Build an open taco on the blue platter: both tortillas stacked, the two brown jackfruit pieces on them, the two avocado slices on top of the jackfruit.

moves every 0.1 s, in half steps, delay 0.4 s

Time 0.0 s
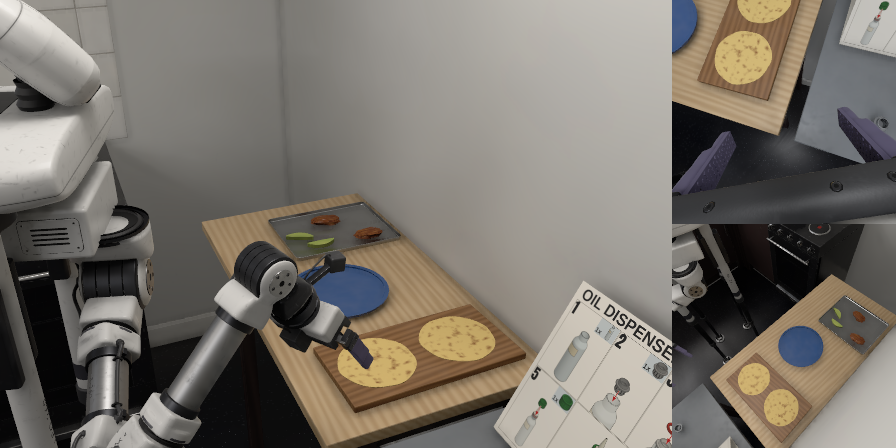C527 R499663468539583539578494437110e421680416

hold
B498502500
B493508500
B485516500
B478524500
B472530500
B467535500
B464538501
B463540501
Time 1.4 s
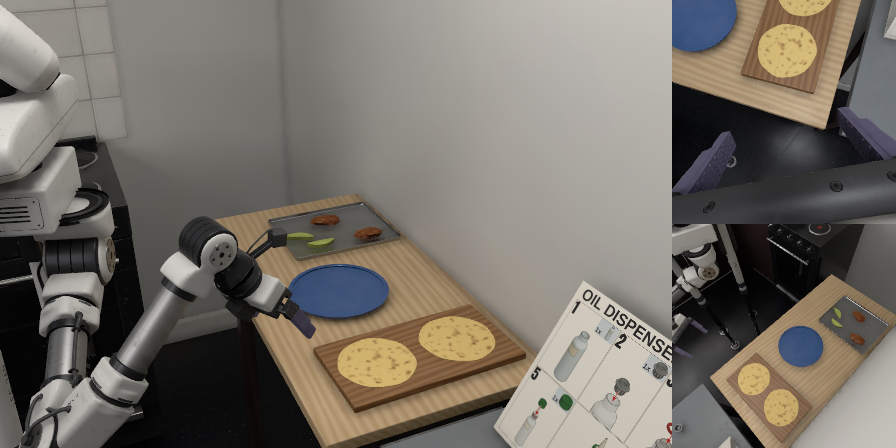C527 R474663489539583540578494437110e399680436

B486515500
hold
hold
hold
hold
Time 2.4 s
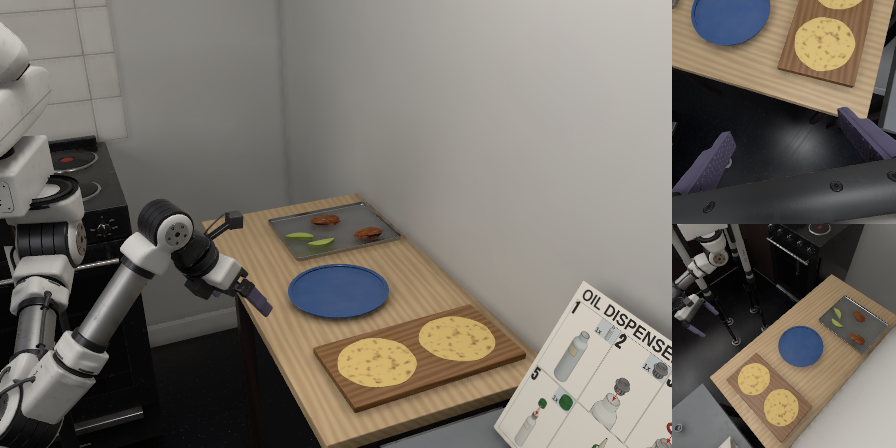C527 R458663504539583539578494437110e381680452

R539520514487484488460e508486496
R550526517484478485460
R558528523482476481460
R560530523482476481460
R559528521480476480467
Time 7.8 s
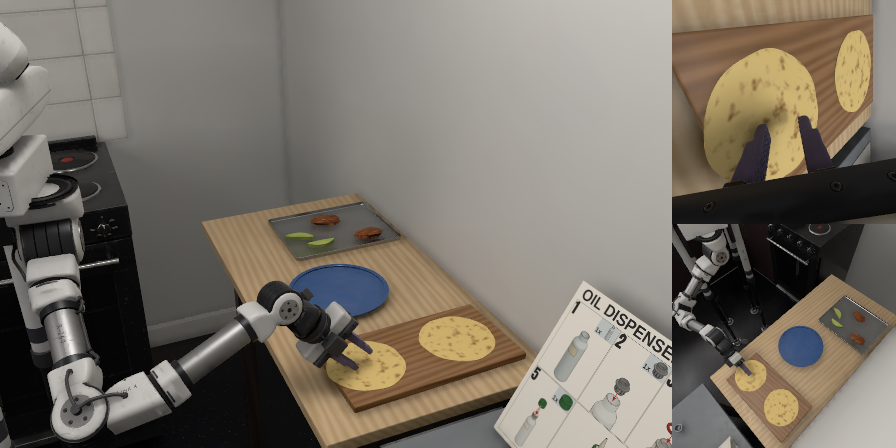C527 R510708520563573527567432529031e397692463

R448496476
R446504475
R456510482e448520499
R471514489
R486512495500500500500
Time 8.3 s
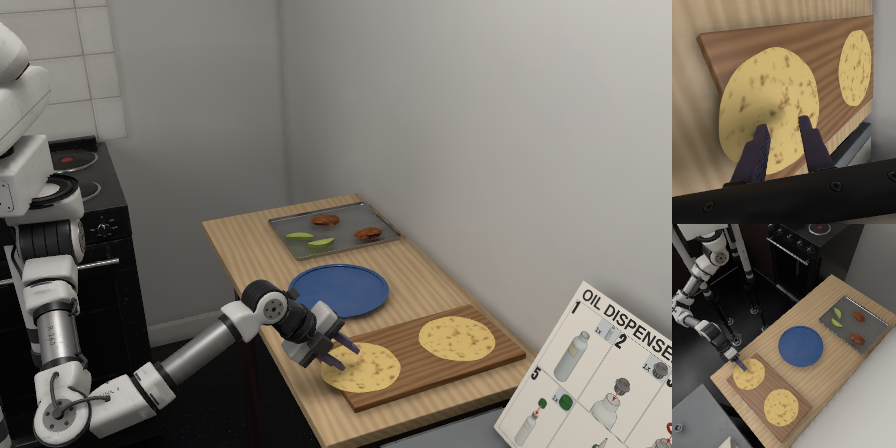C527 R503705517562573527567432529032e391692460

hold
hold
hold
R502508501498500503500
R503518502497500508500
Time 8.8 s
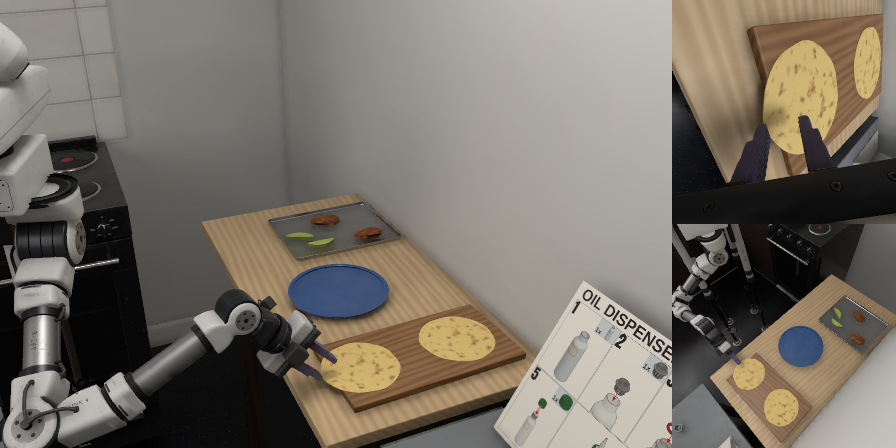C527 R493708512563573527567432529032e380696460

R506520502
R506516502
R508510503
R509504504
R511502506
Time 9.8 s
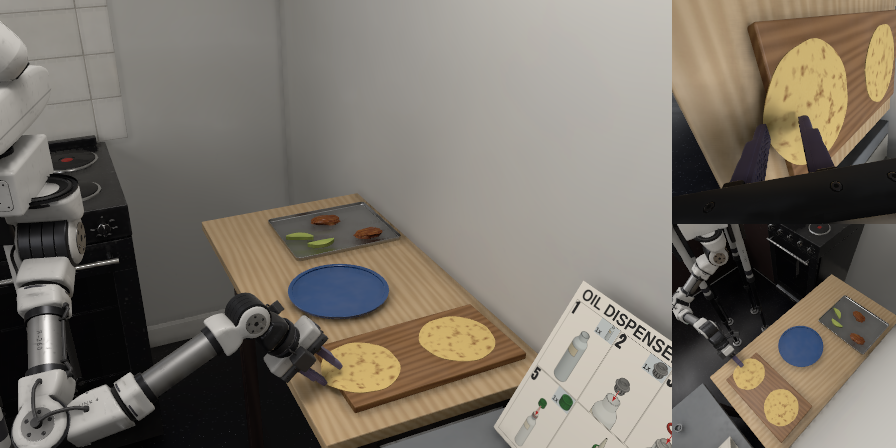C527 R496712514560576526569434530032e384695460

R506494502
hold
hold
R499500502500500500468
hold
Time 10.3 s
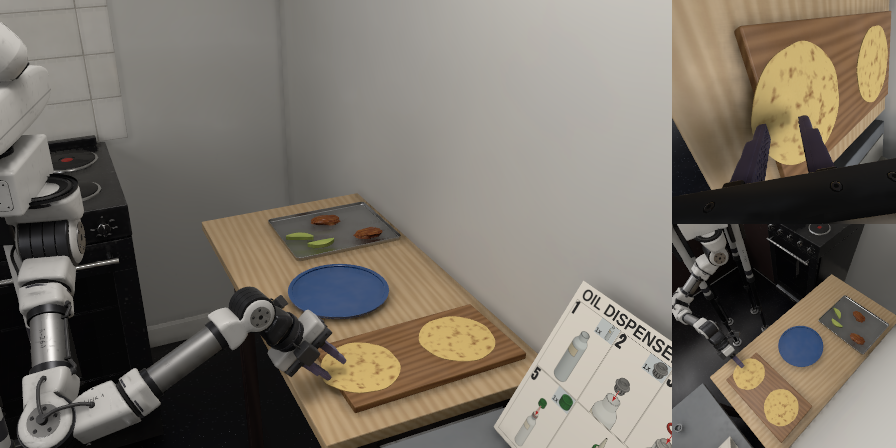C527 R498709514560575526569434530032e386694460

R500500500
hold
hold
hold
hold
hold
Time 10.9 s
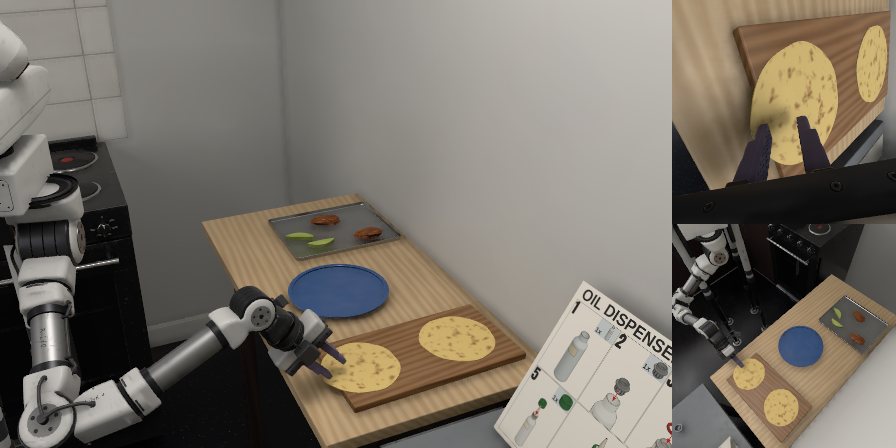C527 R498709514560575526569434530021e387693460

R498500499
R494498498
R490498497
R488498496500500500532
R489500494
R491500496
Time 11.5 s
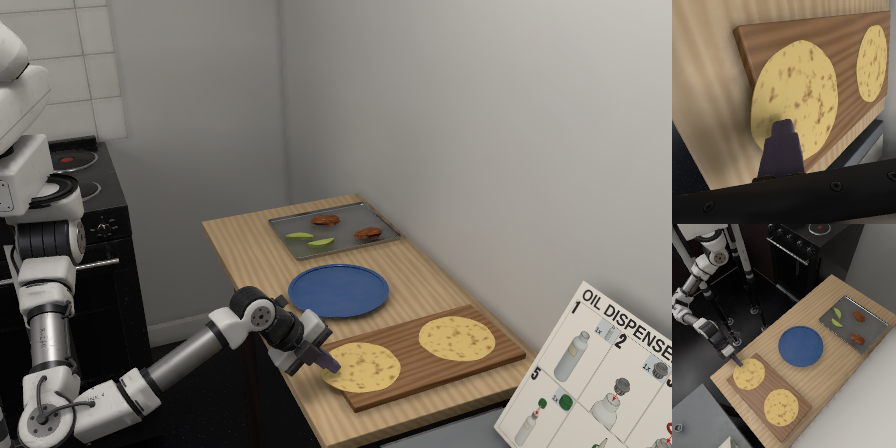C527 R498709514560575526569434530000e387693460

R491502496
R491504496
R492508497
R496510499
R498510499
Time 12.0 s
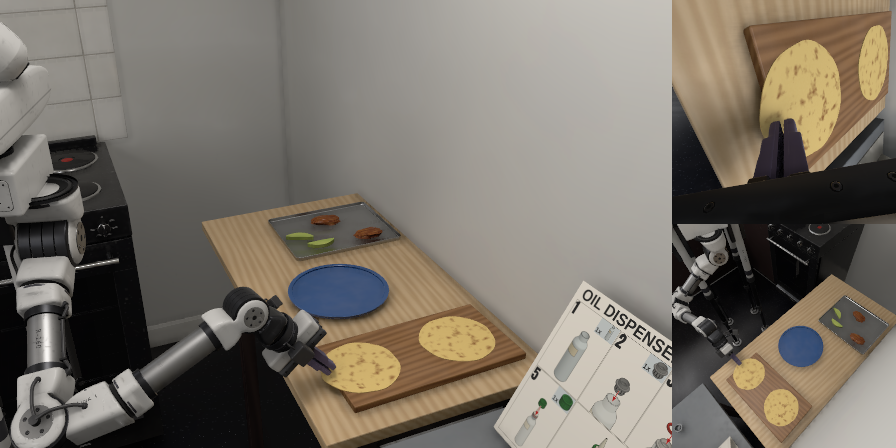C527 R495708513560575526569434530010e384694459

R498510499
R500510500
R500510500
R500508500
R500508500
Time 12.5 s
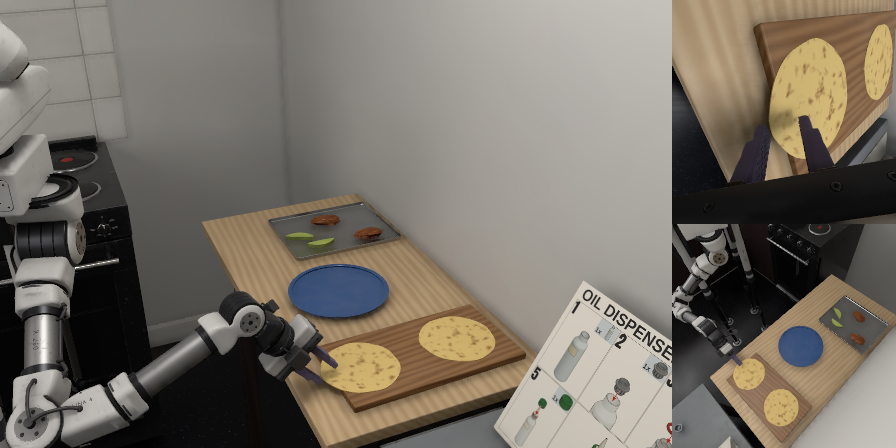C527 R494711513560575526569434530032e382695460

R500510500
R500500500
hold
hold
hold
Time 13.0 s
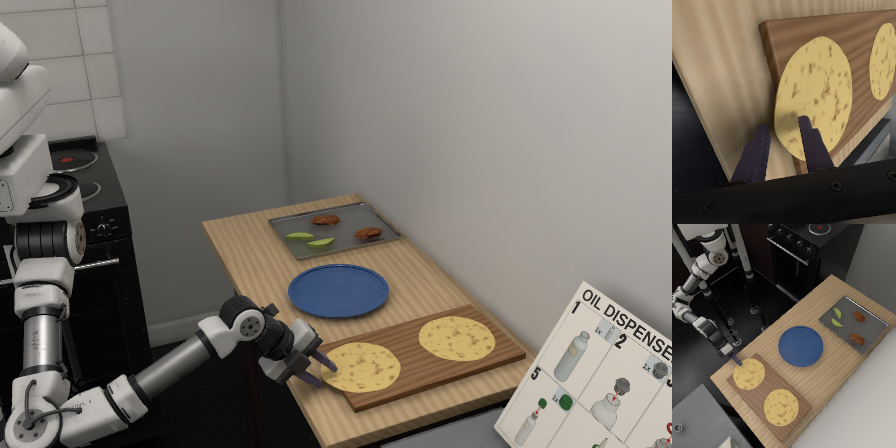C527 R493713513560575526569434530031e381696460

hold
hold
R503498500
R504498501
hold
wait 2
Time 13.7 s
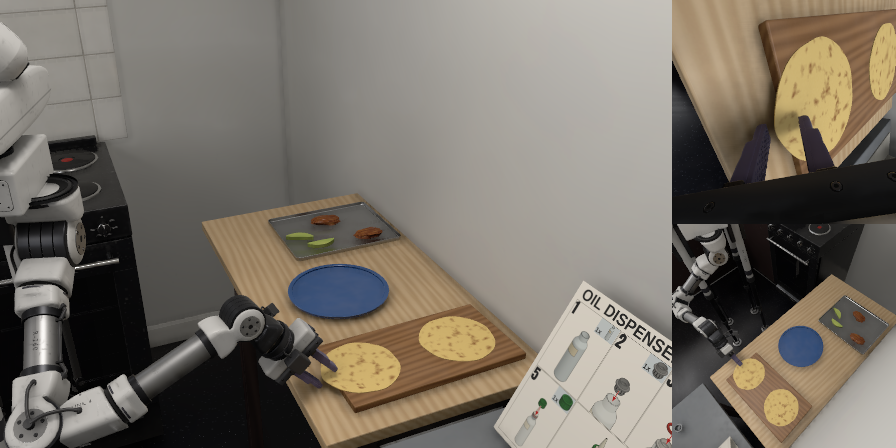C527 R493712513560576526569434530032e381696460

R506498502
R511498506
R511498506
R508496503
R504492501
R503490502
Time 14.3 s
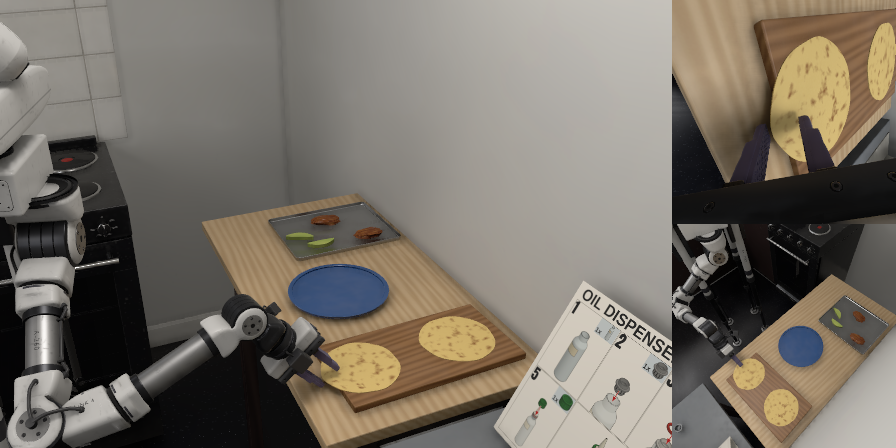C527 R495712513560575526569434530032e382695460

R506490502
R509490504
hold
R502498501
hold
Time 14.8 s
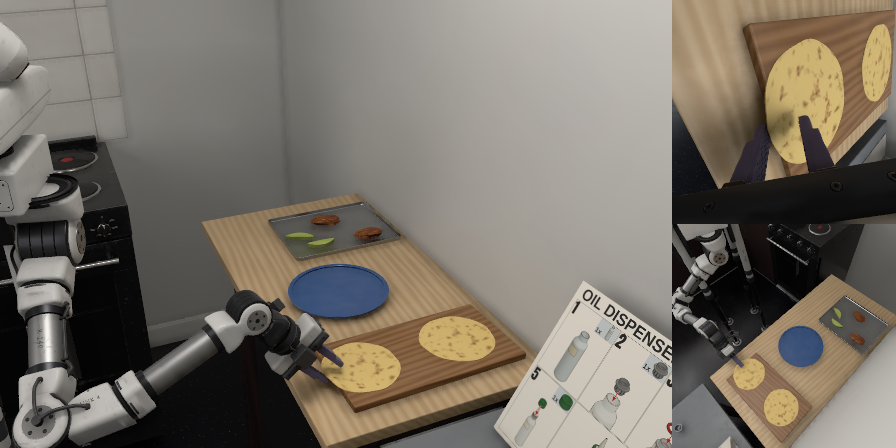C527 R496710514560575526569434530032e384694460

R500500500500500500468
hold
hold
hold
hold
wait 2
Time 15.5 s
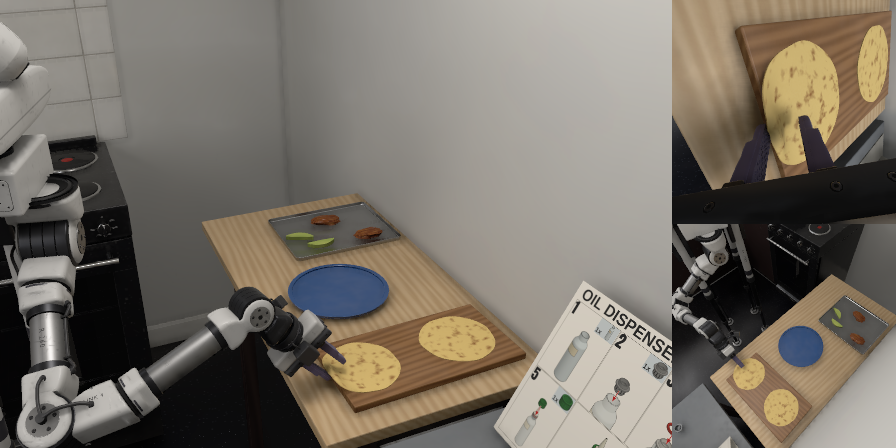C527 R498709514560576526569434530032e386693460

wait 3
R511484506
R524466511
R541444518
R554430521
R559422524
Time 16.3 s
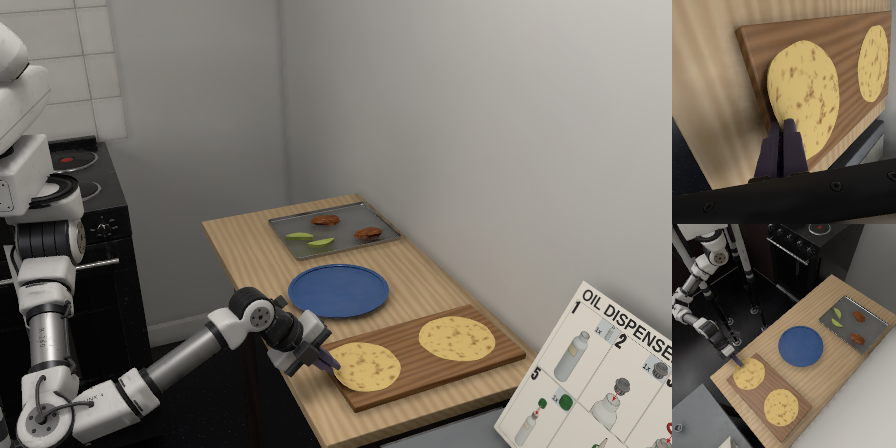C527 R498709514560576526569434530002e386693460

R561420525
R561418528
R560418530
R554424545
R543434562e568454536
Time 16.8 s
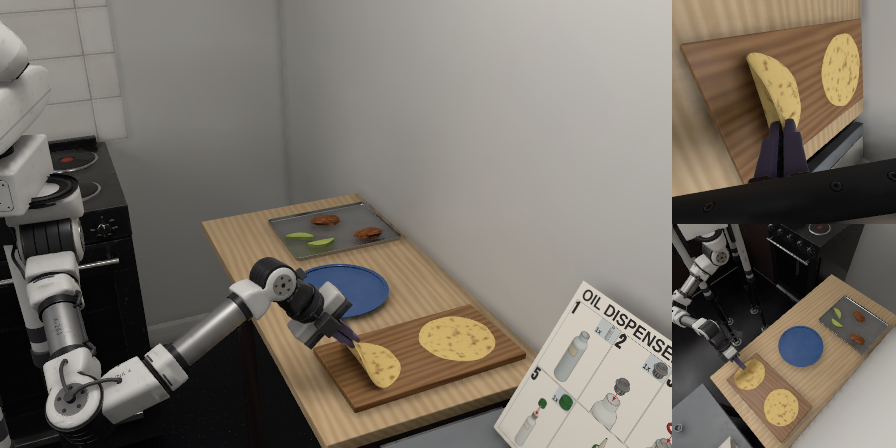C527 R509694519560576526570435530002e401682460

R525456583500500497500e560470540
R510478597501500496500
R498492603
R490500604502498497500
R486502606
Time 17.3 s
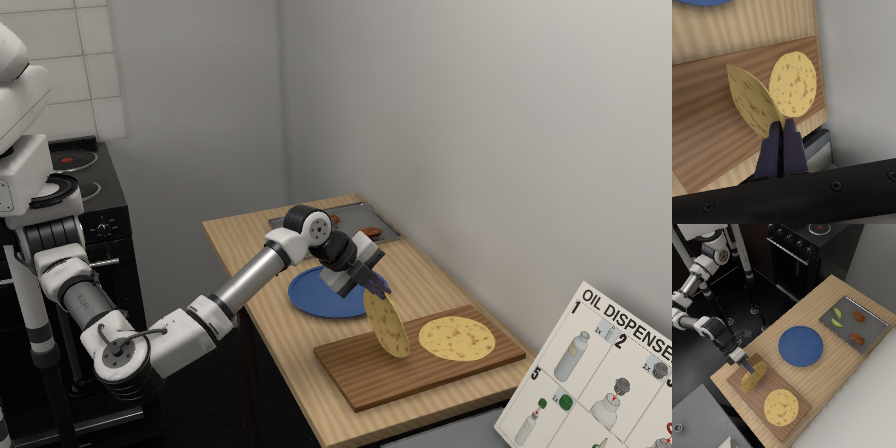C527 R523674530560576527569434530002e421667466

R486504606501498496500
R487504608e545498556
R488504606502500497500
R487504605
R488504603502500497500
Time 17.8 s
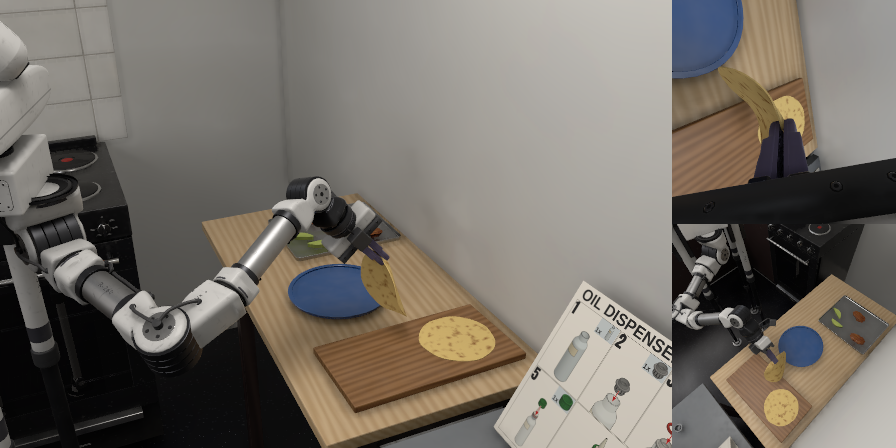C527 R523671557562574528568432530002e433663477

R488504600501498496500
R488502593
R490502574
R493500552501500498500
R496500525
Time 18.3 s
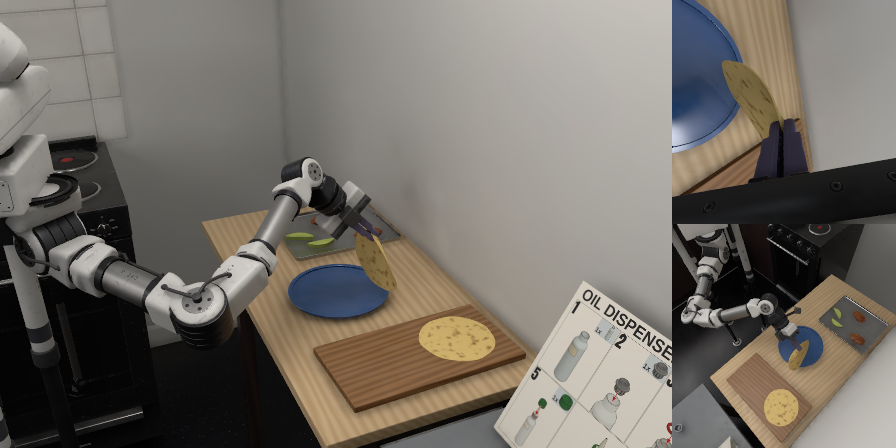C527 R520672585563572528566431529002e444661492

R500500507
R500500500
hold
R500500500
hold
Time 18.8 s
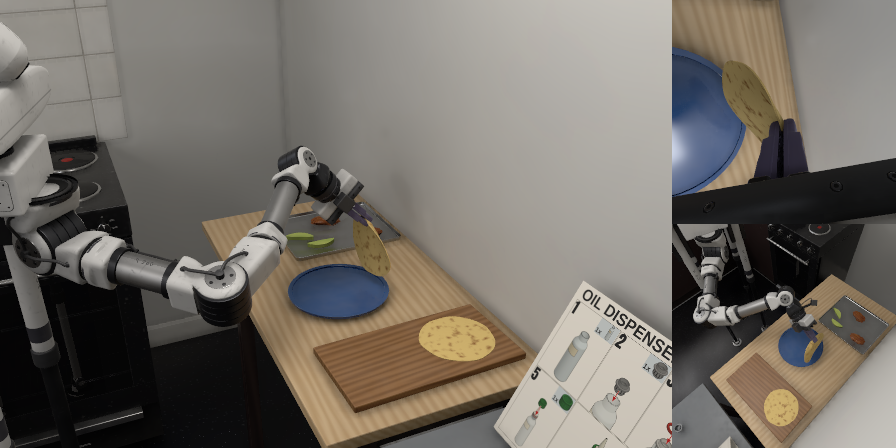C527 R517673602564571529564429529002e450659504

hold
hold
hold
hold
hold
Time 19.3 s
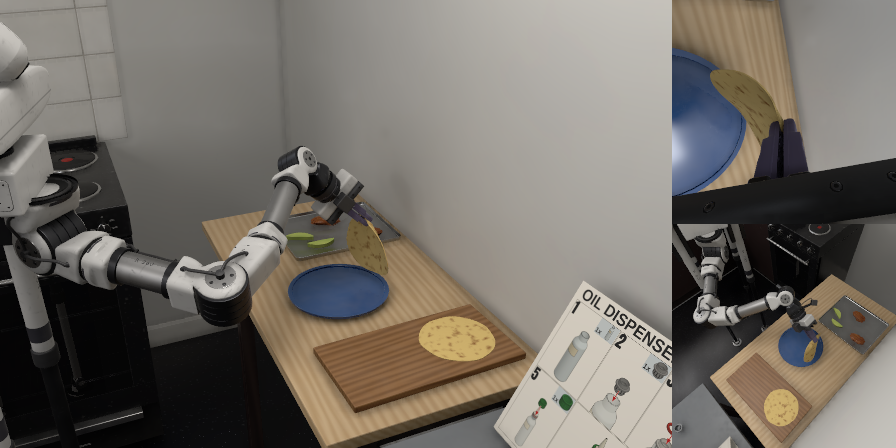C527 R517673602564571529564429529002e450659504

hold
R494518498
R488540496e492532491
R477558490
R465562484
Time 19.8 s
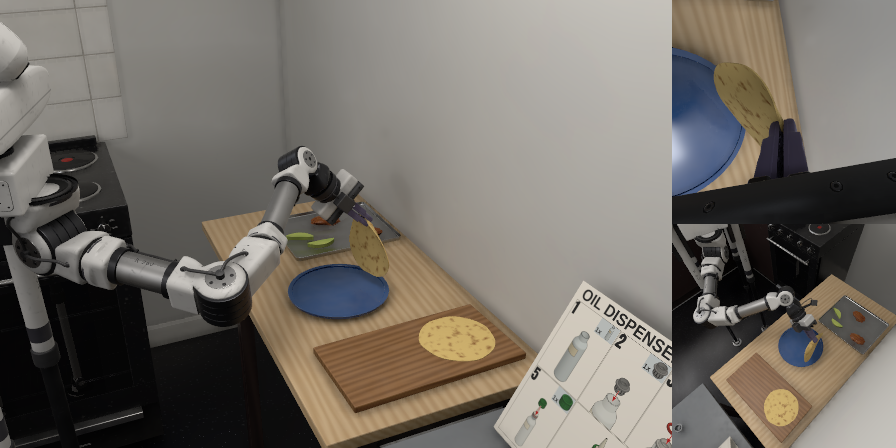C527 R517673602564571529564429529002e450659504

R451558479
R443552475
R442550474
R442550474
R448546479
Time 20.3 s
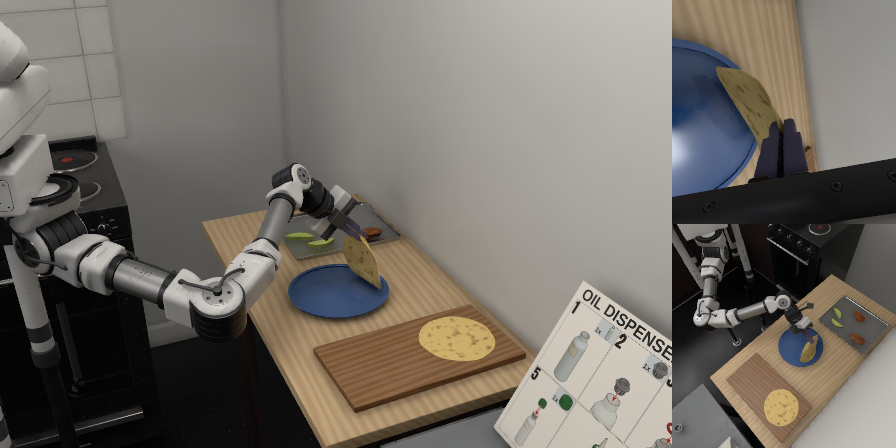C527 R513683600565571529564429529002e447667500

R457538481
R465534484
R466532485
R468532486502500501500
R468532486e473528483
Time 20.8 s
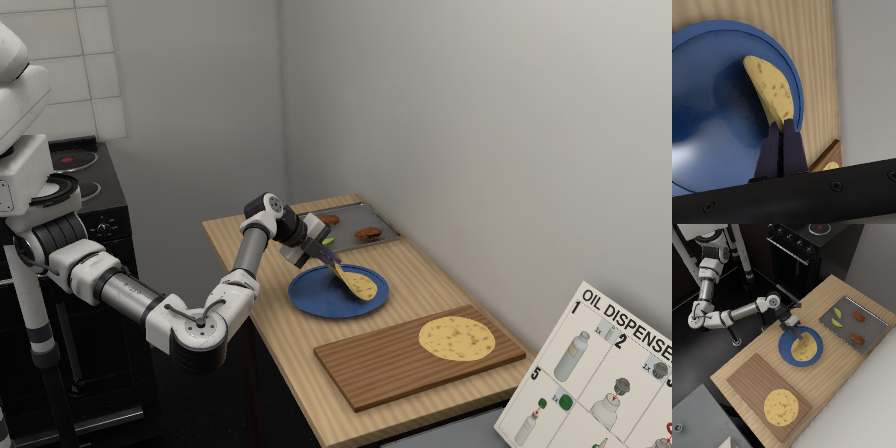C527 R498697593565570529564429529002e439676491

R472528487e476526485
R476526489500500500510
R485514494
R494506498
R500500500
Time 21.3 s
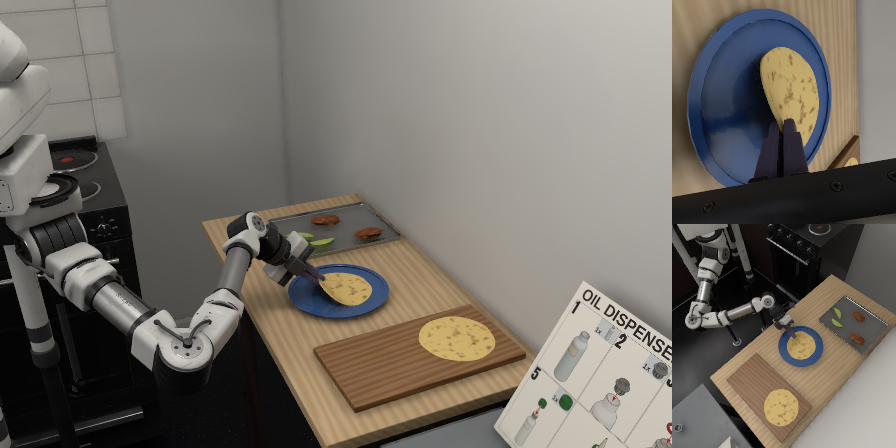C527 R490706589564571529564429529002e433682485

hold
hold
hold
hold
hold
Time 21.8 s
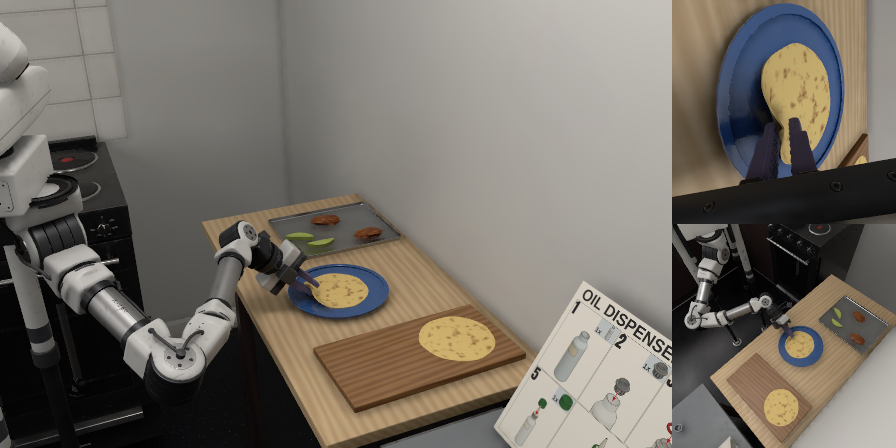C527 R486709588564571529564429529012e430685484

R482494491
R466484482
R471458479
R494440478500500500520
R537452467
R577478453499500502500
R598496446e486486479
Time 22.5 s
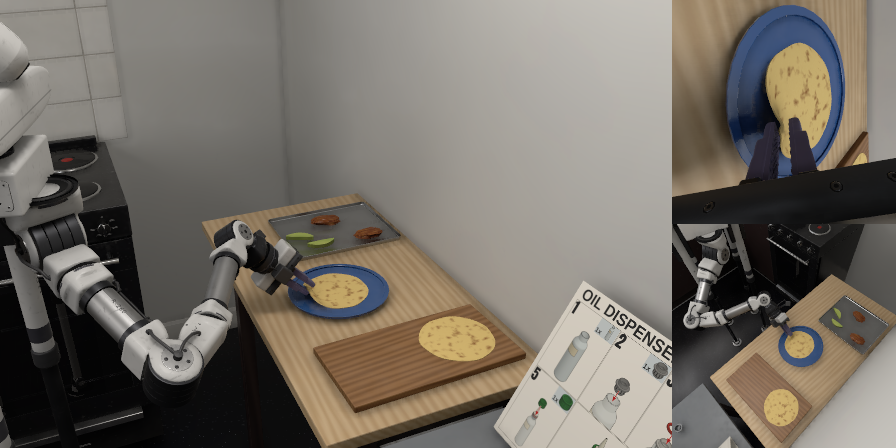C527 R483708586564571529564429529012e429685482

R601502445499500502500e489492484
R601506445
R601506445
R598504446
R598504446499502502500
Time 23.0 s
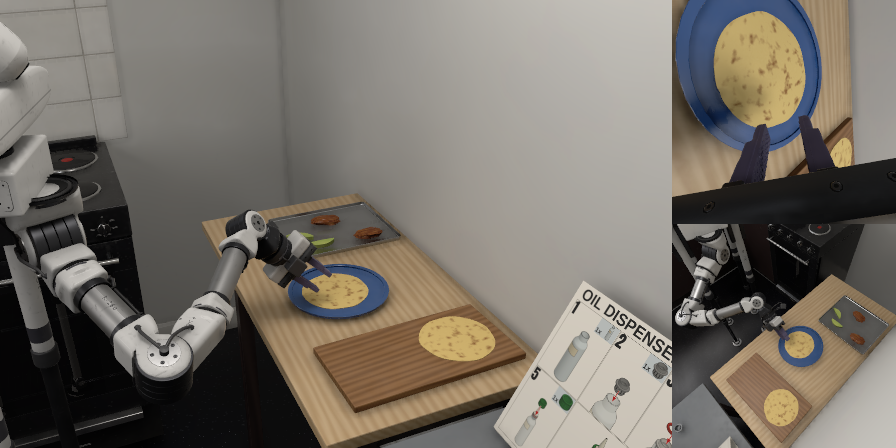C527 R494698576564571529565430529032e428678476

R599504447
R601506448
R601506445500500500500
R599504447
R597504447499500502500
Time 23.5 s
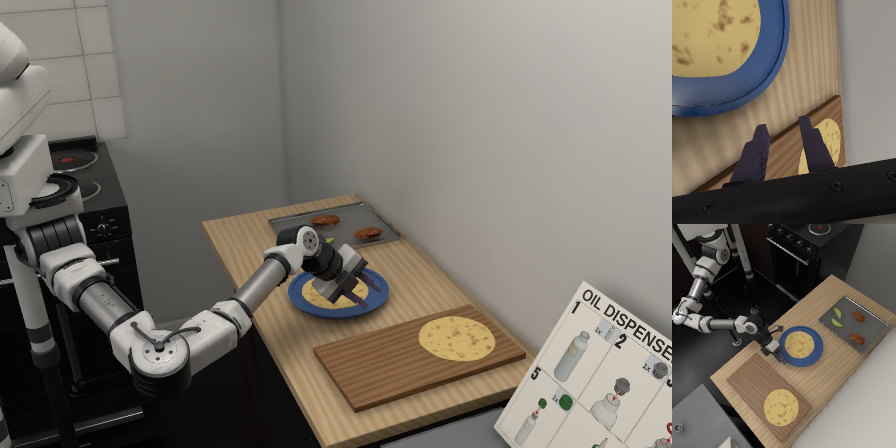C527 R520699561563572528566431529032e428674475

R591506451
R571504461
R549502474
R524500488498502499500
R508500496
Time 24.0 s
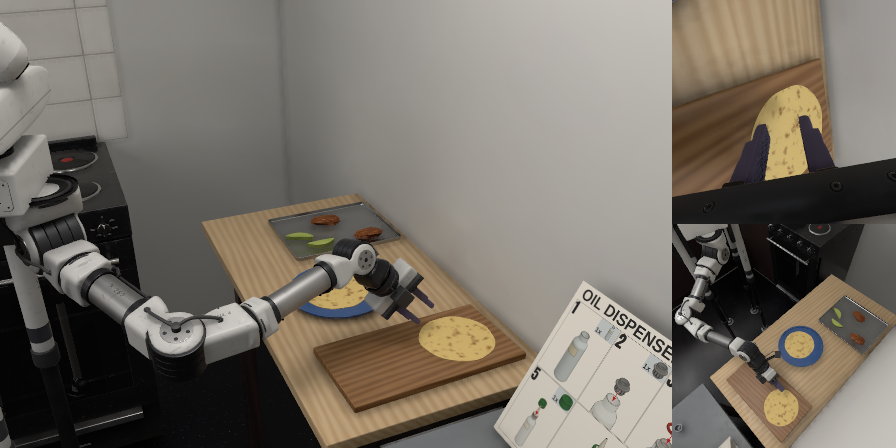C527 R546700547562573528567432529032e435669481

hold
hold
R504514501
R508526499
R508530499
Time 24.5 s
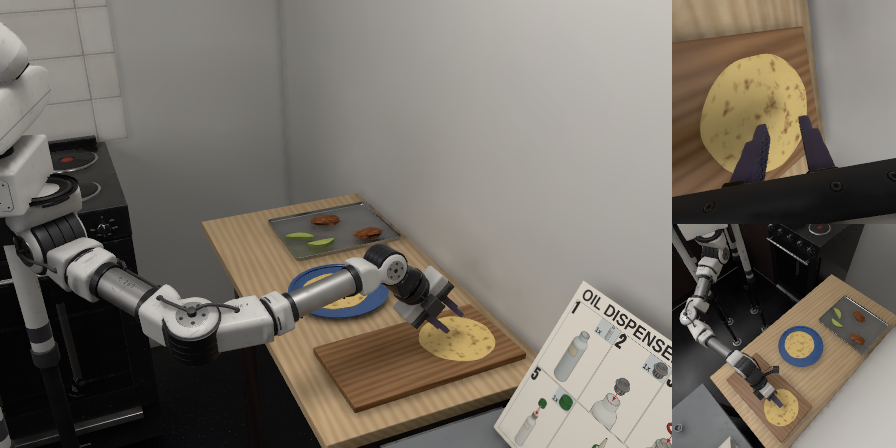C527 R558701541563573527567432529032e440667487

R506524499e501516508
R503520500e498518506
R497520498
R480514490
R460514483
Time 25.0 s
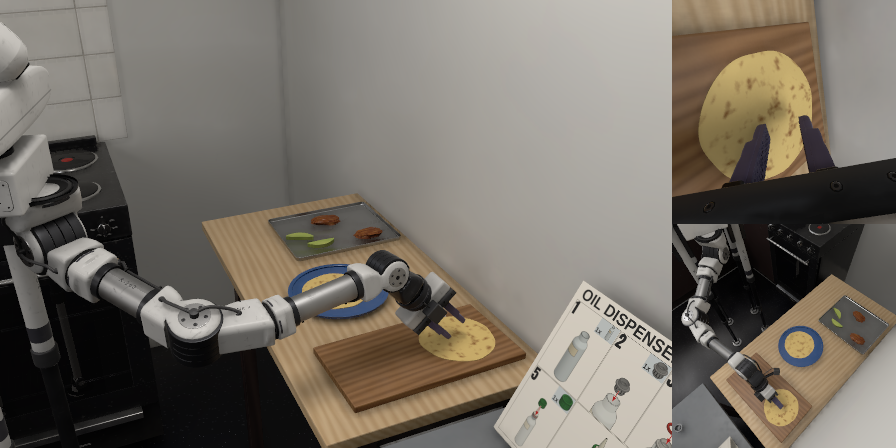C527 R559705541563573527567432529032e440668488

R439512472499500504500
R423512465
R416512462
R413512463
R413512463498500506500
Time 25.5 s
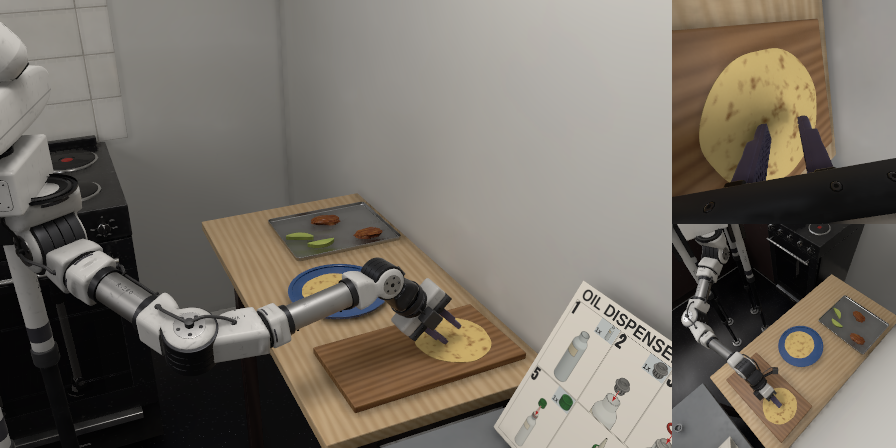C527 R556707539564572527566431529030e437672485

R413512463
R416510462
R416510462e428516459
R416510462498500506500e427516463
R419510465
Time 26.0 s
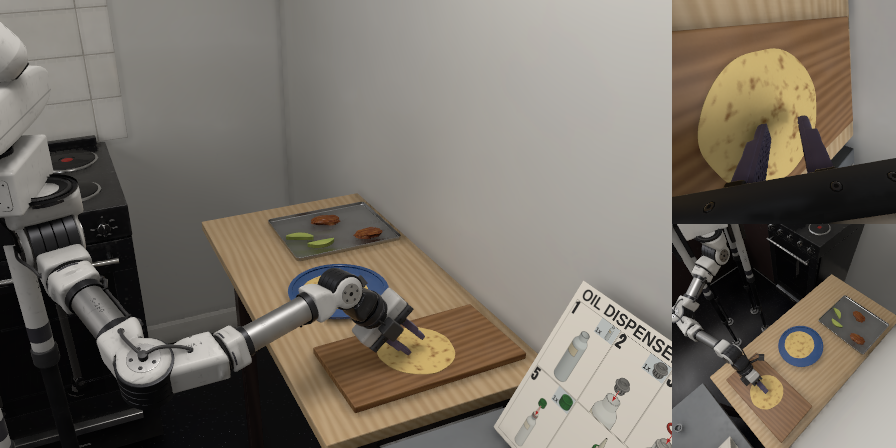C527 R535707530563573527567432529030e421676469

R433510473
R450506480
R470496487
R482486491
R476486489
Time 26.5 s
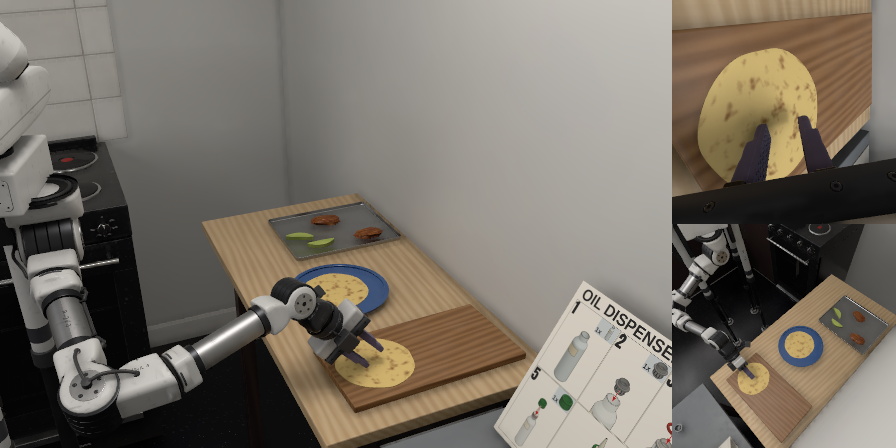C527 R514708521562574526568433530031e403679459

R460492483
R448502476
R443506475
R454512481
R471514489
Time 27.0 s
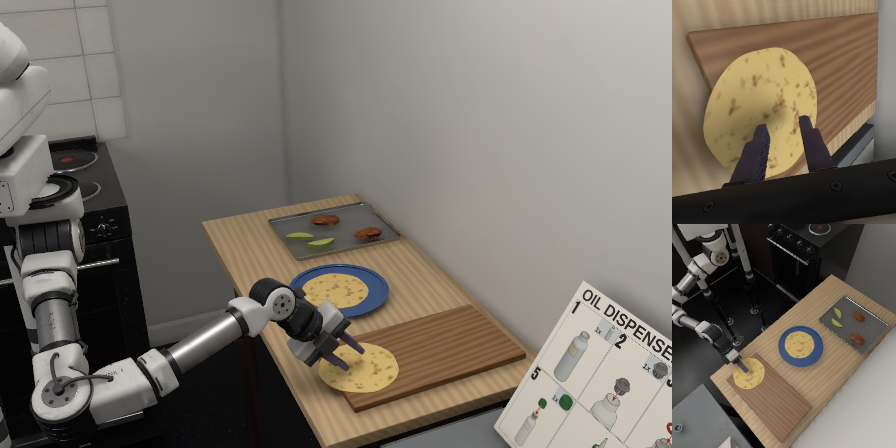C527 R506706517561575526569434530032e395679455

R486510495
hold
hold
hold
R497510500e496512505
